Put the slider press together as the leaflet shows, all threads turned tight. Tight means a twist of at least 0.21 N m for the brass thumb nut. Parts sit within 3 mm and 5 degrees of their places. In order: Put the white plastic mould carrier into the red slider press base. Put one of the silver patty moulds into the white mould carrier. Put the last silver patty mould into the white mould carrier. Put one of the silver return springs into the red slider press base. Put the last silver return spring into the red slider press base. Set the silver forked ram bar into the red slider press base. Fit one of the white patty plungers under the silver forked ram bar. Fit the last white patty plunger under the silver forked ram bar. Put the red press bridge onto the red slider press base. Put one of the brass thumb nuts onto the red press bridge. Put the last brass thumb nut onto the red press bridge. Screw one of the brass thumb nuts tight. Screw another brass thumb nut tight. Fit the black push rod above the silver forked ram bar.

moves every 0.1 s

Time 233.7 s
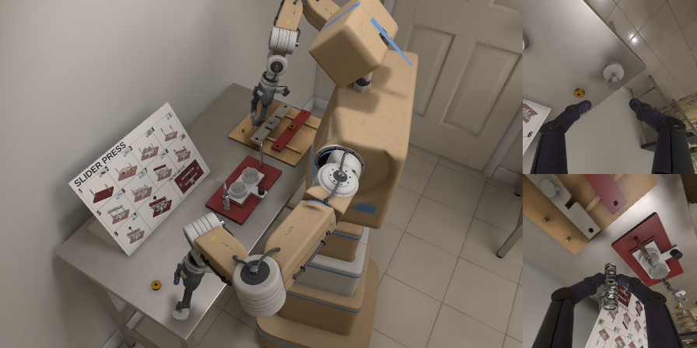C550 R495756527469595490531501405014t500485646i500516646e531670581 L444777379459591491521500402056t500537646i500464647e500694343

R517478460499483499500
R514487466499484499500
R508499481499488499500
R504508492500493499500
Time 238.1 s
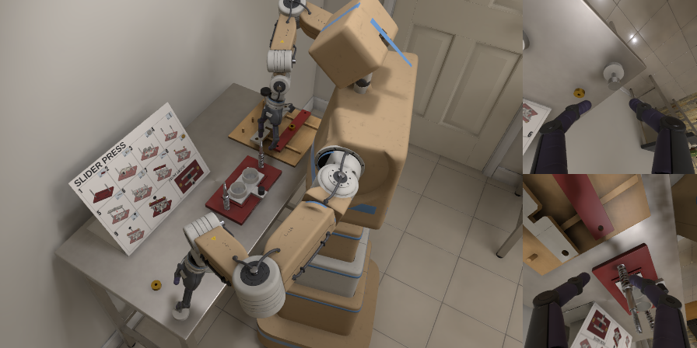C550 R505778527482597483545493411058t500462646i500537646e529687586 L444777379459591491521500402056t500537646i500464647e500694343

R508504555499505500500
R509500554500505503500
R511496553501505507500e556501533
R513495554501505510500
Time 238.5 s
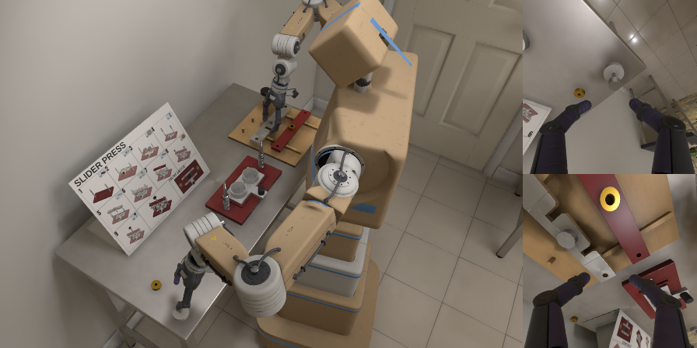C550 R508779550477596484538494408058t500462646i500537646e552689603 L444777379459591491521500402056t500537646i500464647e500694343

R516496549500506512500
R516499542500506512500
R510507525500505508500
R503513510500503504500
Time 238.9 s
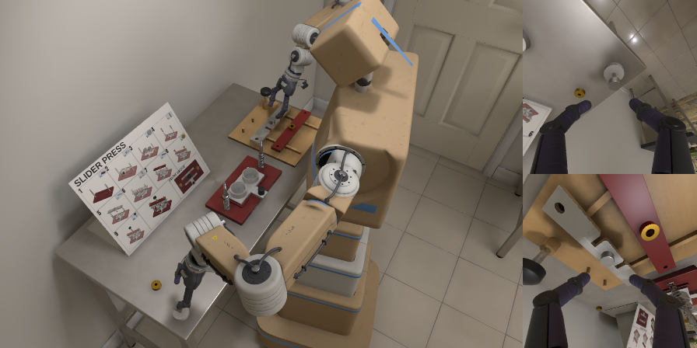C550 R514779567461591486532499405058t500462646i500537646e579695610 L445777379459591491521500402056t500537646i500464647e500694343

R500509502
hold
hold
hold
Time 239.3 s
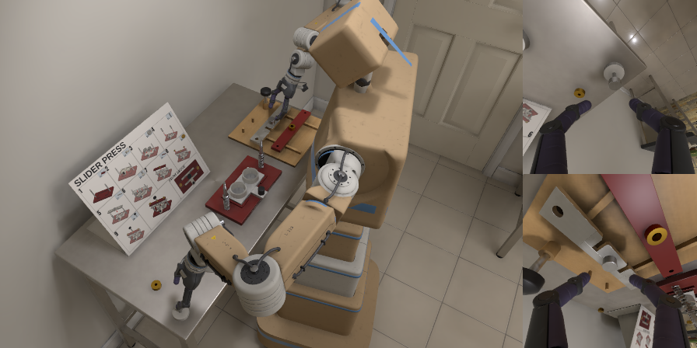C550 R513782568460591487530499405058t500462646i500537646e580696610 L444777379459591491521500402056t500537646i500464647e500694343

hold
hold
R500499499
R499499498
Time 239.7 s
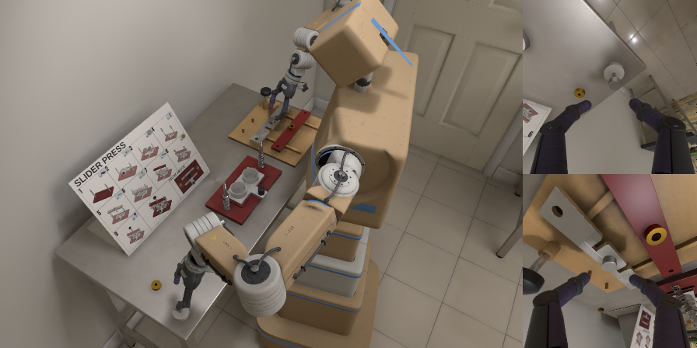C550 R513782568460591487530499405058t500462646i500537646e580696610 L444777379459591491521500402056t500537646i500464647e500694343

hold
hold
hold
R501506500t500505500i500495500
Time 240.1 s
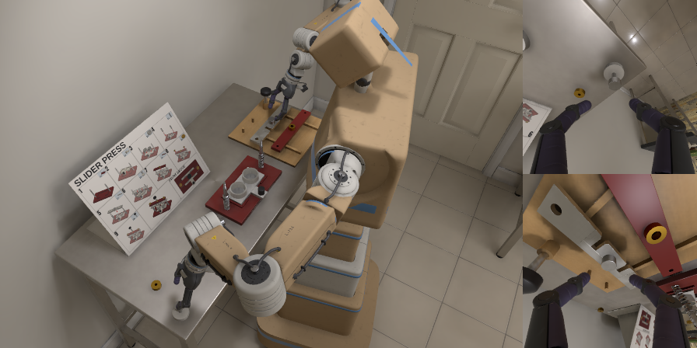C550 R513782567460591487531499405058t500462646i500537646e579696610 L444777379459591491521500402056t500537646i500464647e500694343

R499514501
R499516501t500505500i500495500
R499513500t500505500i500495500
R499511499501500501500t500505500i500495500
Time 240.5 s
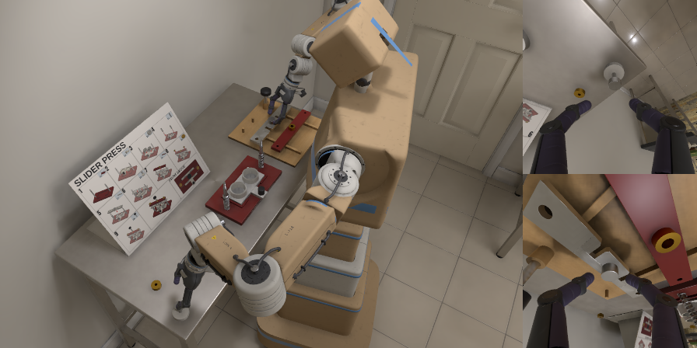C550 R512788568460591487531499405047t500468646i500531646e577699610 L444777379459591491521500402056t500537646i500464647e500694343

R499509499t500505500i500495500
R500505500t500505500i500495500
Rt500505500i500495500
Rt500505500i500495500
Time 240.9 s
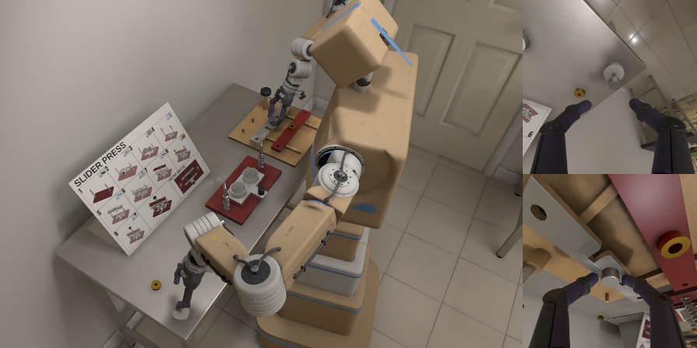C550 R511791568460591487531500405032t500476646i500525646e576700609 L444777379459591491521500402056t500537646i500464647e500694343

Rt500505500i500495500
Rt500505500i500495500
Rt500505500i500495500
Rt500501500i500499500
Rt500510496i500485495
Rt500519491i500472487
Rt500525487i500464480
Rt500524488i500465481
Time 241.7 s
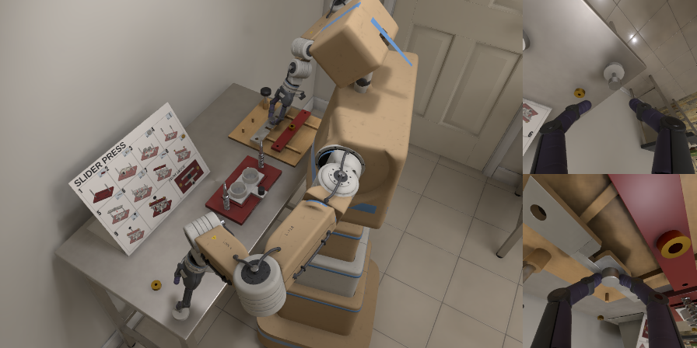C550 R511791568460591487530500405021t500482645i500519646e576700609 L444777379459591491521500402056t500537646i500464647e500694343

Rt500525488i500464481
hold
hold
hold
R502498500
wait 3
R500488499
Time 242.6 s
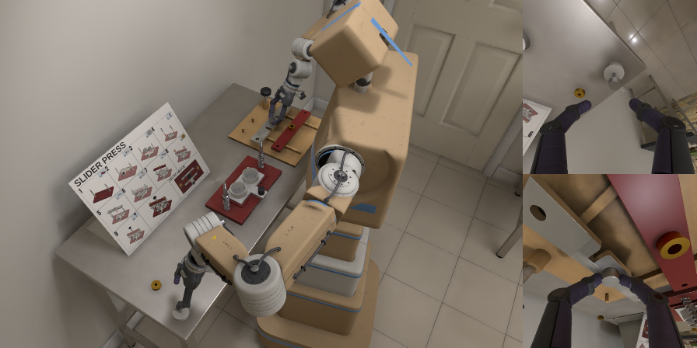C550 R512791568460591487531500405021t500482645i500519646e576700609 L444777379459591491521500402056t500537646i500464647e500694343

R496479496
R484475486499500499500e474485496
R473476474499500498500
R469476465499500497500
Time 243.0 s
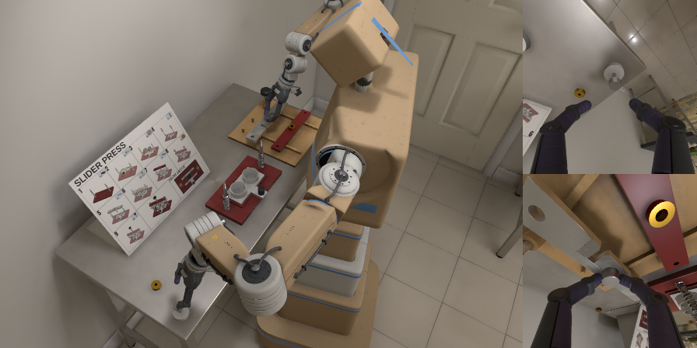C550 R505783562461591486531499405021t500482645i500519646e566695608 L444777379459591491521500402056t500537646i500464647e500694343

R473477459
R478475455499500498500
R484475455e451479470
R486474454e454477465
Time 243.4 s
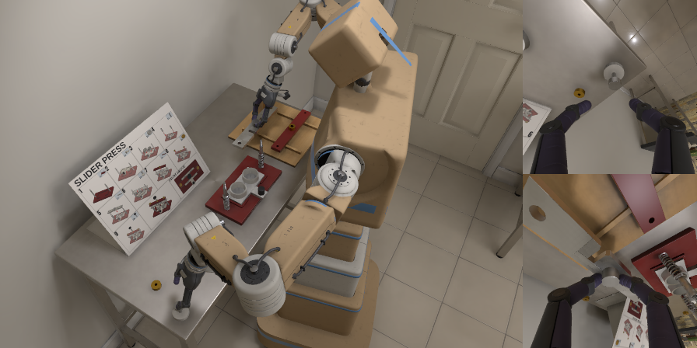C550 R495773543464592485530497405021t500482645i500519646e543687598 L444777379459591491521500402056t500537646i500464647e500694343

R489474455e460478462
R492474453e465477460
R494474453e470476458
R495475453500500501500e473479454
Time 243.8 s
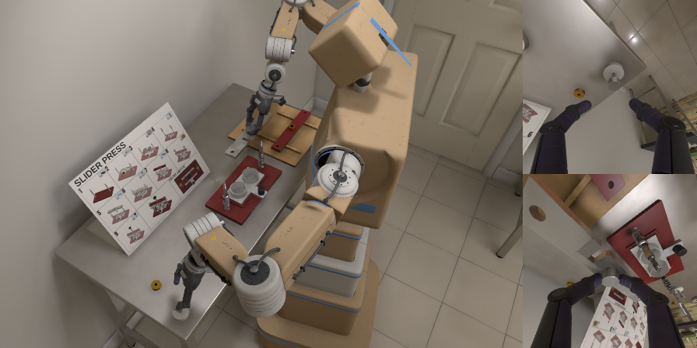C550 R490763523464592486530497405021t500482645i500519646e528676581 L444777379459591491521500402056t500537646i500464647e500694343

R496475453e478480454
R496477453500500502500e483480453
R497478451500500503500
R498483453500500503500
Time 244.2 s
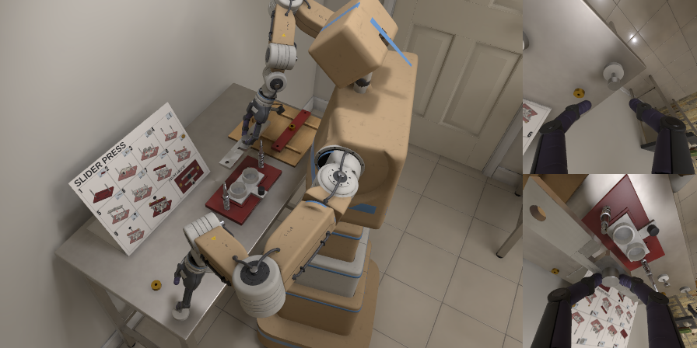C550 R488754502461591487530499405021t500482645i500519646e520668560 L444777379459591491521500402056t500537646i500464647e500694343

R498489456500499502500
R498501472500500502500
R500509487
R501507498
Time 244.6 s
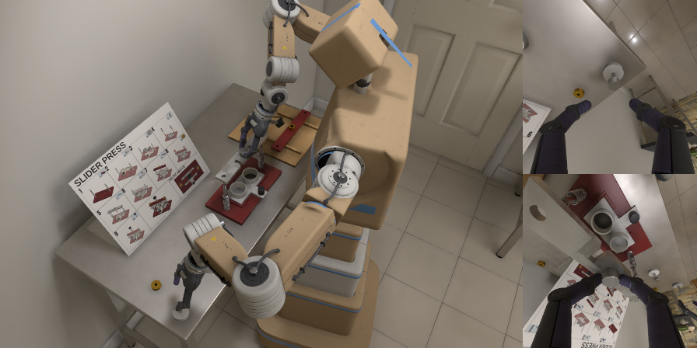C550 R486753489460591487530500405021t500482645i500519646e516668546 L444777378459591491521500402056t500537646i500464647e500694343

hold
hold
hold
hold
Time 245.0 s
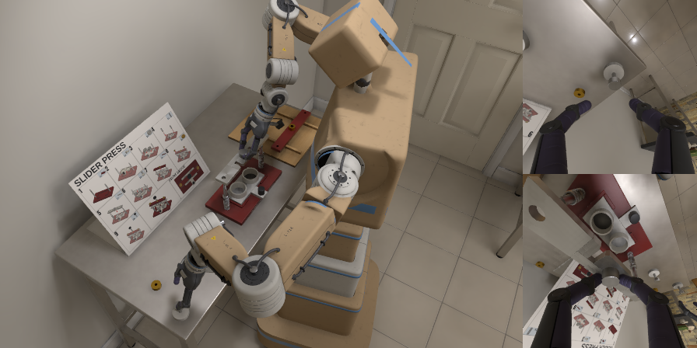C550 R486755489459590487530500405021t500482645i500519646e516669546 L444777379459591491521500402056t500537646i500464647e500694343

hold
R502498502
R502499502
hold
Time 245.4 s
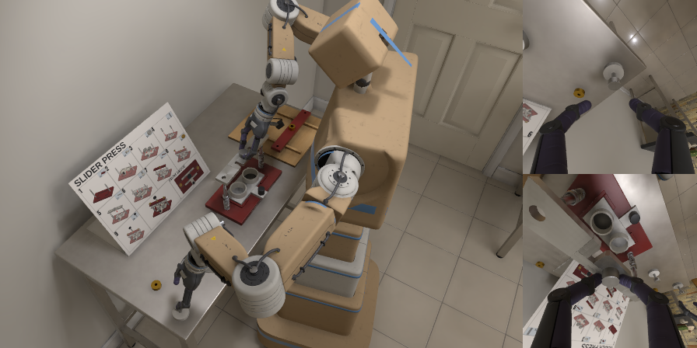C550 R486755489459590487530500405021t500482645i500519646e516669546 L444777379459591491521500402056t500537646i500464647e500694343

R502498501
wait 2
R502498501
R502500500
R502502500
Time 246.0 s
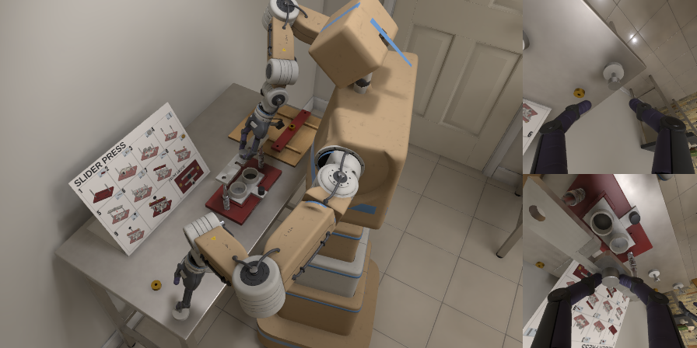C550 R486756489459590487530500405021t500482645i500519646e516669546 L444777379459591491521500402056t500537646i500464647e500694343

R502503500
R502503500
R502503500
R502503501
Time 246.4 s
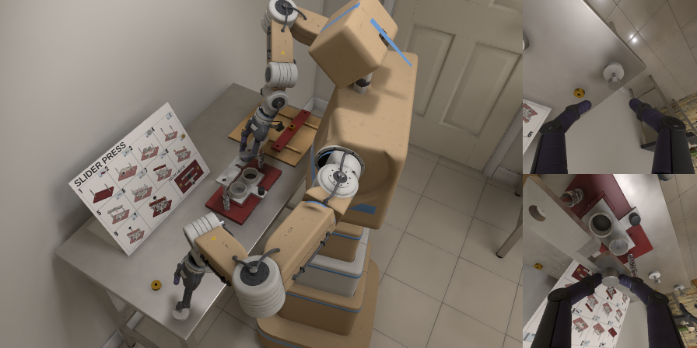C550 R486758489459590487530500405021t500482645i500519646e515671545 L444777379459591491521500402056t500537646i500464647e500694343

R502504501
R502504501
R501504501
R501503501
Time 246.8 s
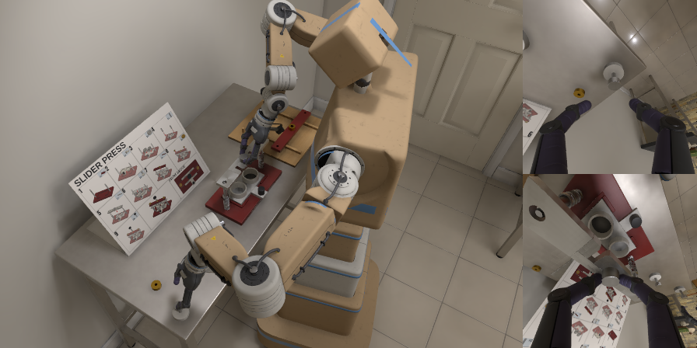C550 R486761489459590487530500405021t500482645i500519646e514673545 L444777379459591491521500402056t500537646i500464647e500694343

R502503501
R502503501
R502504501
R501504501
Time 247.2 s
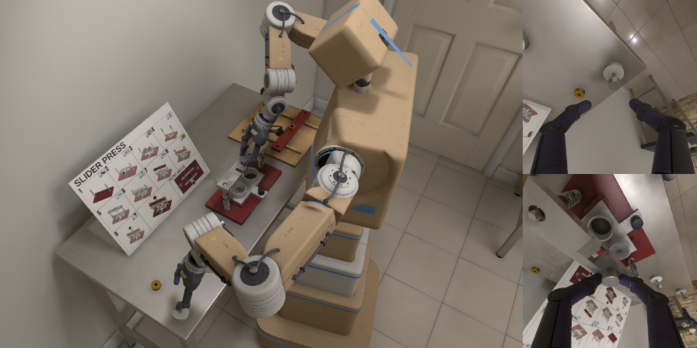C550 R487763489459590487530500405021t500482645i500519646e514675545 L444777379459591491521500402056t500537646i500464647e500694343

R501503501
R502503501
R503504500
R502504500t500524489i500464480
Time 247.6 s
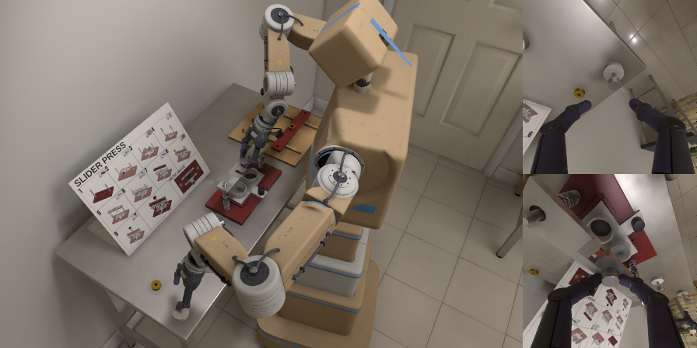C550 R487766489459590487530500405021t500482645i500519646e513677545 L444777379459591491521500402056t500537646i500464647e500694343

R501503501
R502503501
R502504501e499503498
R502504501e499503499
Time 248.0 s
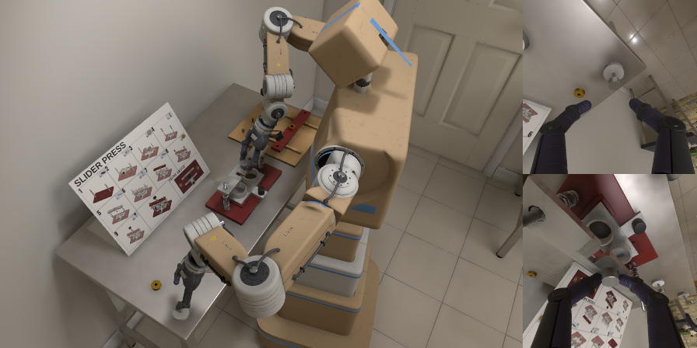C550 R486768489459590487530500405021t500482645i500519646e512678544 L444777379459591491521500402056t500537646i500464647e500694343

R502503501e499504500
R502503501e499504499
R502503501e499504498
R502504500e499504499
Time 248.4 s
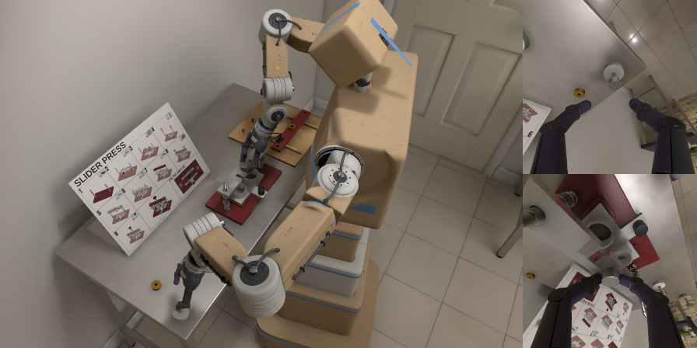C550 R487771489459590487530500405021t500482645i500519646e512680544 L444777379459591491521500402056t500537646i500464647e500694343

R502504500e499504499
R501503501e499505499
R501503501e499505500
R502502501e499504500
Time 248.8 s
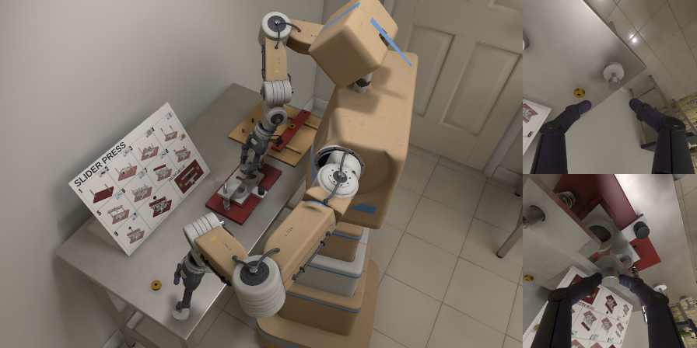C550 R486773489459590487530500405021t500482645i500519646e512682544 L444777379459591491521500402056t500537646i500464647e500694343

Re500500499
R502499501
hold
Rt500523490i500465482 Lt500499500i500502500
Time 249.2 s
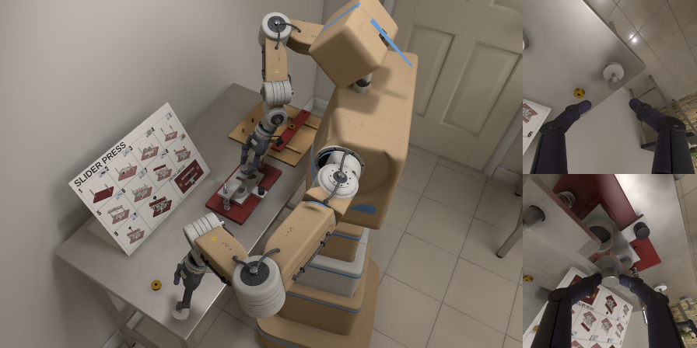C550 R486774489459590487530500405021t500482645i500519646e512682543 L444777379459591491521500402056t500537646i500464647e500694343

R502500501t500511496i500482493 L501502500t500495500i500505500
R502501501t500499500i500500501 L501509498i500505500
Rt500498500i500502500 L502514496t500495500i500506500
R501500501t500496500i500504500 L502516495t500495500i500506500
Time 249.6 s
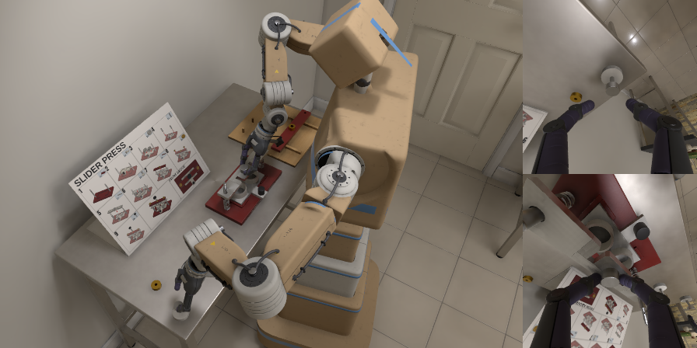C550 R487774489459590487530500405025t500480646i500521646e512682543 L444781378459591491521500402046t500532646i500469647e500695343

R502493501t500488500i500512500 L501515496t500495500i500506500
R504483502t500474500i500525500 L500513498t500494500i500506500
R510480510499496498500t500480500i500520500 L500511499t500494500i500506500
R517484522498490495500t500490500i500511500 L500509500t500494500i500506500
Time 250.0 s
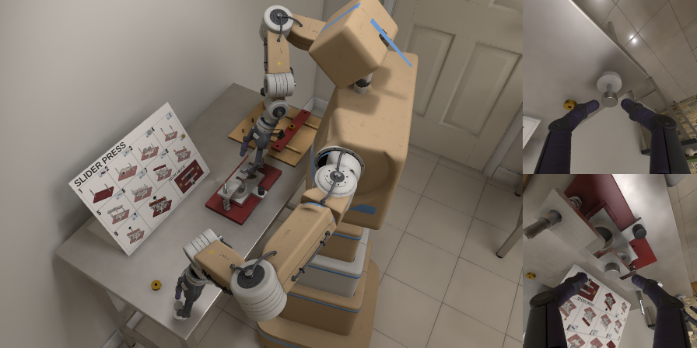C550 R489768491462591484534498406069t500457646i500542647e513678547 L444789376459591491521500402030t500524646i500477647e500697343

R522492535498487492500 L500505501t500494500i500506500
R524502544497488490500 L501501501t500494500i500506500
R523508547497489490500e525510562 Lt500494500i500506500
R523510549497489491500e532511560 Lt500495498i500507497
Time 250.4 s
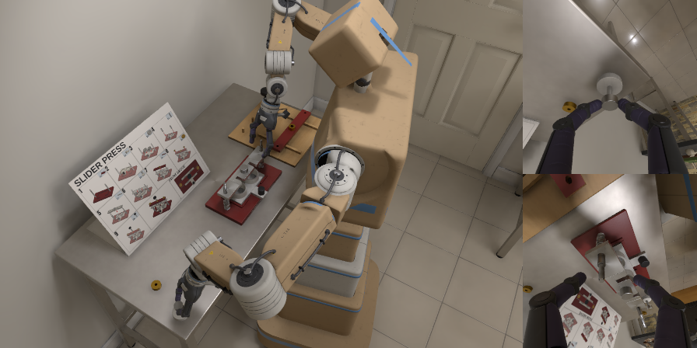C550 R499769510477594475549489414070t500456646i500543647e521680572 L443790376459591491521500402022t500519647i500481648e499698343

R523511550497490493500e537514556 Lt500489495i500516493
R522511549497491496500e541514549 Lt500484492i500525488
R523509550498490498500e546511545 Lt500483493i500526488
R524507549498490500500e550510539 Lt500483493i500526488
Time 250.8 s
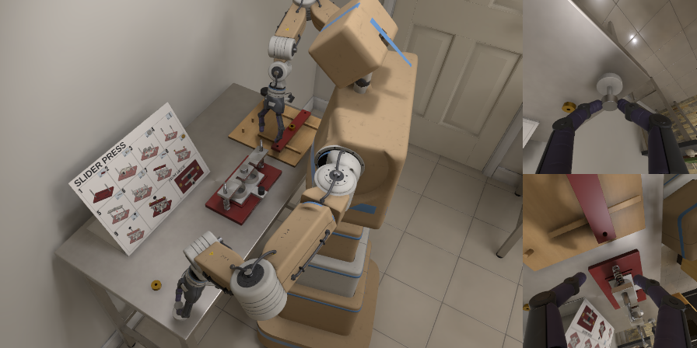C550 R509774531486594468561483422070t500456646i500543647e540685595 L443790376459591491521500402020t500518646i500482646e500698343

R525506548499490503500e554511534
R528506548500490505500e559511529
R532504546501489507500e565512523
R535501544501488509500e575513519
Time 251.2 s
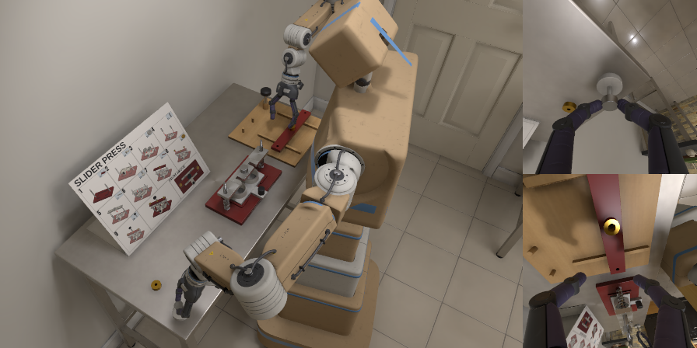C550 R519776549484593466572487431070t500456646i500543647e567690608 L443790376459591491521500402020t500518646i500482646e500698343

R535503535502487510500e569514509
R533507525502485510500
R523511514502488507500
R510514504
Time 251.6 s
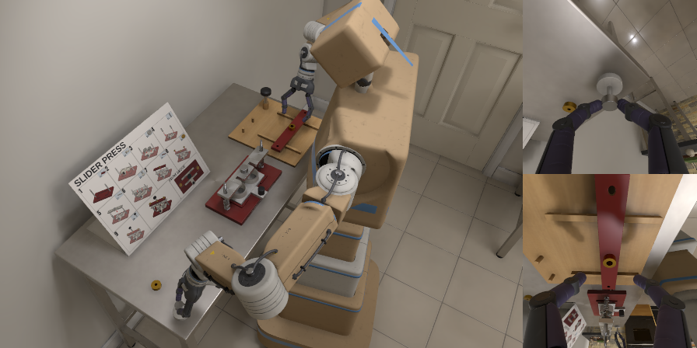C550 R532779560478591464584499446070t500456646i500543647e592696609 L444790376459591491521500402020t500518646i500482646e500698343

R501511499
R500505499
hold
hold
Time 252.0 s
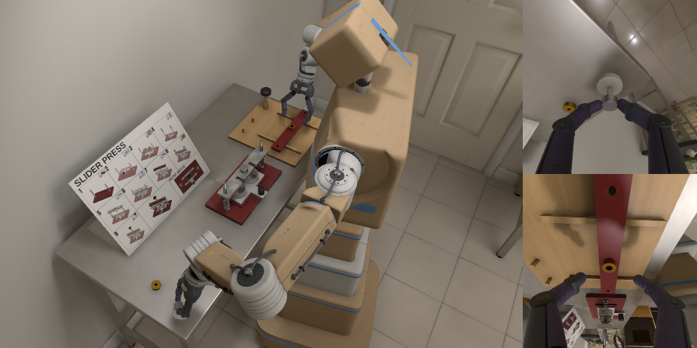C550 R532782560478591464585500447070t500456646i500543647e591697609 L443790376459591491521500402020t500518646i500482646e499698343

hold
hold
R500499500
R499499500
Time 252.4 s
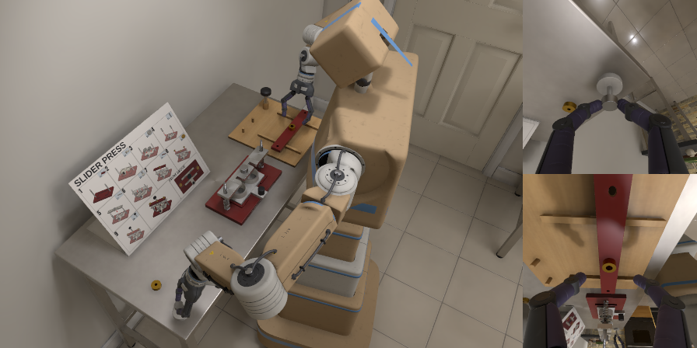C550 R532782560478591464585500447070t500456646i500543647e591697610 L443790376459591491521500402020t500518646i500482646e499698343

L501499499
hold
hold
L501497500500501500500
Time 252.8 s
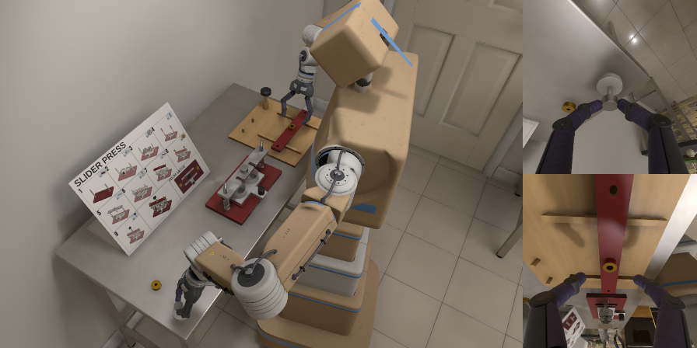C550 R532782560478591464585500447070t500456646i500543647e591697610 L443790376459591491521500402020t500518646i500482646e500698343

L502490501500504500500
L503483503500508500500
L507482512499516498500
L511485522498523496500
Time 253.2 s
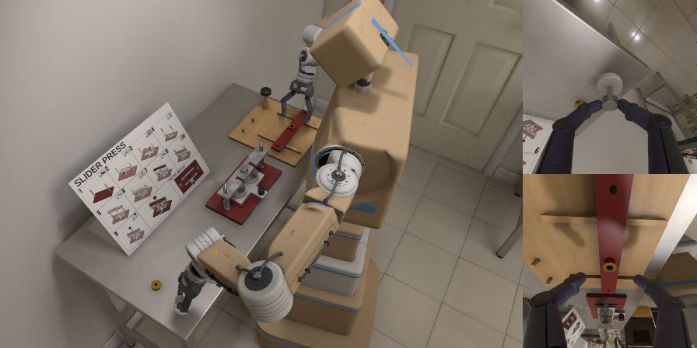C550 R532782560478591464585500447070t500456646i500543647e591697610 L445785378459591496508499400020t500518646i500482646e502697341

R501499500 L515488534498527494500
L519490542498527493500e482492511
L521491547499527492500e477490517
L522492549500526492500e474490521
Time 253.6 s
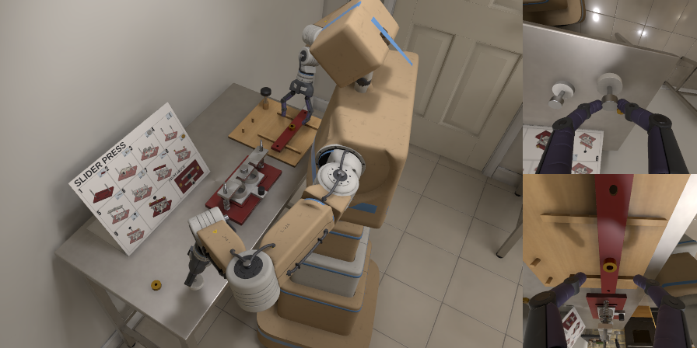C550 R532782560478591464585500447070t500456646i500543647e590696610 L453781398471595510464498407020t500518646i500482646e497694345

L524493550500525493500
L524493550501523494500
L524493551502523494500
L524493550503522495500
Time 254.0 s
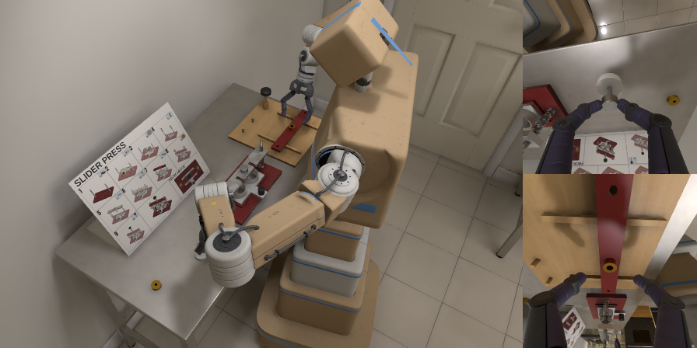C550 R532782560478591464585500447070t500456646i500543647e591697610 L463779420484597519434504425020t500518646i500482646e485691357

L525493549504522496500e479494529
L526493549504522497500e479494534
Re500502500 L527494549504522498500e480497535
L528494550505523498500e483500536
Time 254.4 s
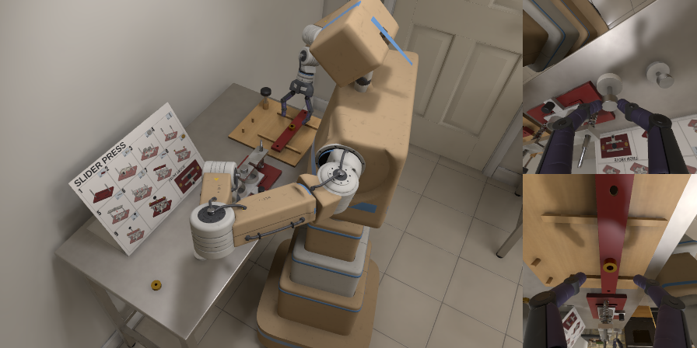C550 R532782560478591464585500447070t500456646i500543647e591696610 L473777439494596526416509447020t500518646i500482646e476689371

L529493549506523499500e485500535
Re498497500 L529492548506523501500
L529494546506523502500
L530495545506523503500
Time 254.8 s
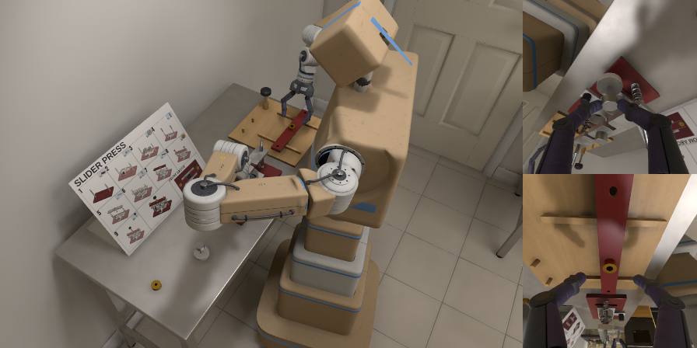C550 R532783560478591464585500447070t500456646i500543647e591697610 L486775460504594533403511479020t500518646i500482646e471690388

L531493546507525504500
L531494543506526504500e497500543
L529494541505527505500e499499542
L524495536505527505500e502500538
